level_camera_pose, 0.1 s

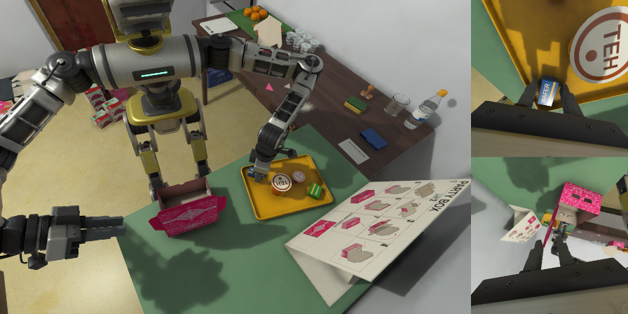R -224 524 161, 82 50 27, -52 46 72, 27. L 134 707 417, 0 100 0, -26 0 -97, 43. Base. Camera 1570, 6 82 56, 100 -7 0
R444631290582550527448546572027 L533677354500600500474500403043 B500500500

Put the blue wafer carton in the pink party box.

L533678354500600500474500403043
